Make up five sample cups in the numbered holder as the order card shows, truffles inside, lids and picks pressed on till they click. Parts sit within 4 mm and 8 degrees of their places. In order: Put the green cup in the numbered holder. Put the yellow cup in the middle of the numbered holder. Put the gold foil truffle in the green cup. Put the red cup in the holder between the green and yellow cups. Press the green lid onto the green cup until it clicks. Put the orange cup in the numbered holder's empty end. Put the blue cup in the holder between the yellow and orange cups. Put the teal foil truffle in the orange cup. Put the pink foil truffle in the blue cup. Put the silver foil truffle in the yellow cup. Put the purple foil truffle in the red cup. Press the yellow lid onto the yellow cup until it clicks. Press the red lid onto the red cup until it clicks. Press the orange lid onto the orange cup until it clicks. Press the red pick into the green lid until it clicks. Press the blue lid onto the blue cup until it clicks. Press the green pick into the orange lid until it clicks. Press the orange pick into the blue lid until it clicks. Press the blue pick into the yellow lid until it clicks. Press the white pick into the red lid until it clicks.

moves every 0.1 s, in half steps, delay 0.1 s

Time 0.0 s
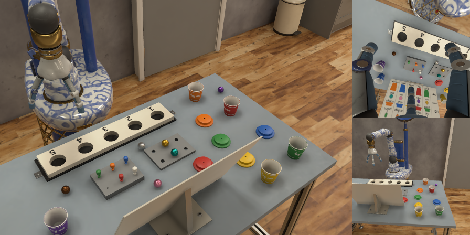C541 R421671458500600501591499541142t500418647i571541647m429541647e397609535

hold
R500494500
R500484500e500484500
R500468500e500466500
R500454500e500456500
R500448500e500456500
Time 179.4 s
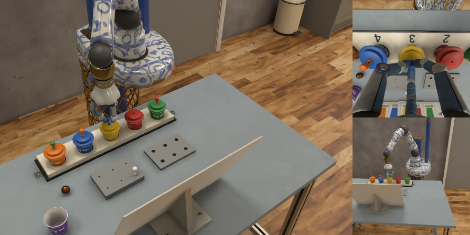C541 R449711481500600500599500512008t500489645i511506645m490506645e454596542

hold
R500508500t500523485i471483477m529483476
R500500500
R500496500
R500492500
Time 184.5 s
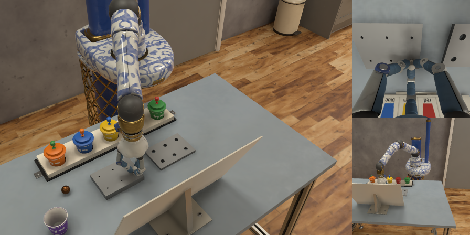C541 R474727439500600500599500512008t500488645i511506646m490505646e465628511

R500480500i475485481m525486481
R500464506i475485482
R498450514t500519489i475486482m524486482
R497438536e503442538
R494434562
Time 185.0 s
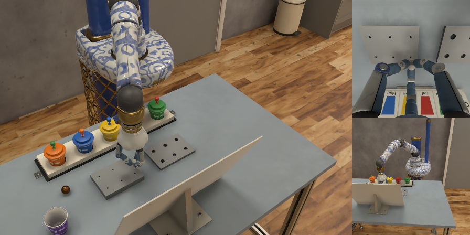C541 R473718441500600500599500512008t500488646i511506646m490506646e465624514

R496438580
R492448588
R491456594i476486483m524487483
R491464598
R491480602
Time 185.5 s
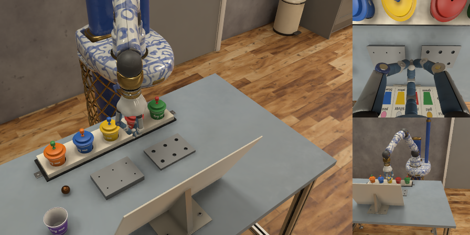C541 R472704463500600499599500512008t500488646i511506646m490506646e464603532

R491496604
R493506604
R493510598
R494510580
R494510558
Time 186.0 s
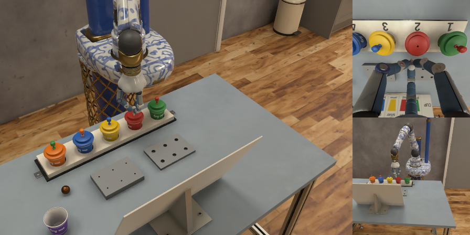C541 R470704487500600499599500512008t500488646i511506646m490506646e462591551

R497506532
hold
hold
hold
R500508500
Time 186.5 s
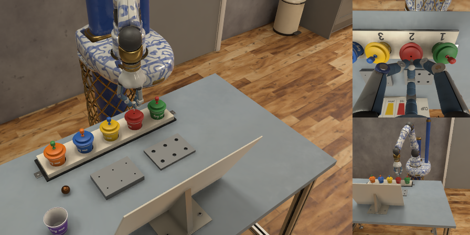C541 R470705495500600500599500512008t500488646i511506646m490506646e461589556

R500514500
R498516498
R498514500
R500514500
R502516500
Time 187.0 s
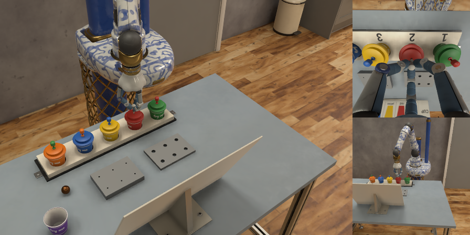C541 R469709495500600500599500512008t500488646i511506646m490506646e462590553

R500516500
R500514500
R500512500
R500516500
R500516500
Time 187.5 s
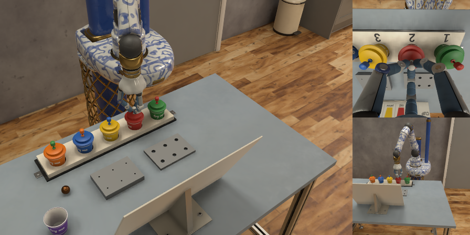C541 R469711495500600500599500512008t500488645i511506646m490506646e462591551

R500514500
Ri475486482m524486482
hold
R500508500
R500500500t500520488i474485481m525486481
R500496500
R500492500
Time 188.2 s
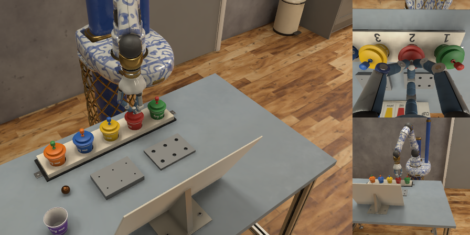C541 R469711495500600500599500512008t500488645i511506645m490506645e462591551

R500490500
R500492500
hold
hold
hold
R500504500t500510495i486492492m513492492
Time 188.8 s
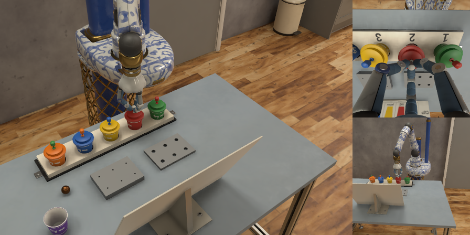C541 R469710495500600500599500512008t500488645i511506646m490506645e462590552

R500508502t500499500i499500500m501500500
Ri501500500m499500500
R500502500t500499500i501501500m499501500
Rt500499499i501501499m499501499
Rt500498499i502501499m498501499
Rt500493500i506503500m493504500
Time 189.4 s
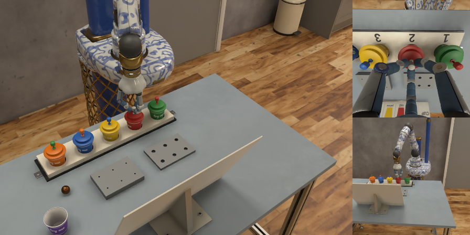C541 R469711495500600500599500512014t500485646i513508646m488507646e462591552

hold
Rt500495501i504502501m495503501
R500498500t500497501i503502501m497502501
R500482500t500492501i507504501m493504501
R500460502t500487500i511507500m489507500
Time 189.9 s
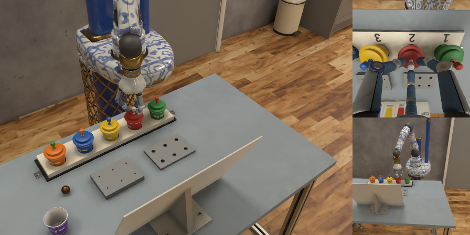C541 R469711495500600500599500512027t500478646i519511646m481511646e462591552

R496434508t500483500i514509500m485509500
R490418514t500483500i515509500m484509500
R479418525
R471430535
R469462539
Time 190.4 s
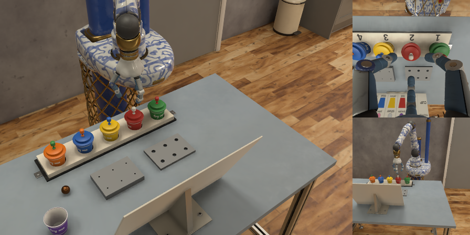C541 R467694498500600499599500512069t500457647i536521647m463521647e460586565

R473492535
R483506522
hold
hold
R500498498500500502500
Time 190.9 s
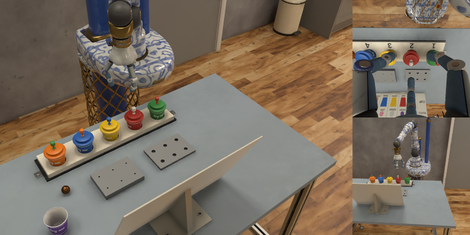C541 R462690505501600500599499512074t500455647i539522647m461522647e459584574

hold
R500500500
hold
hold
hold
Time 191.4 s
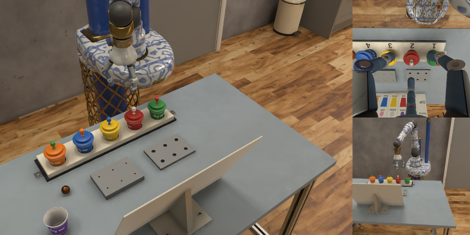C541 R462690505500600500599500512074t500455647i539522647m461522647e459584574

hold
hold
hold
hold
hold
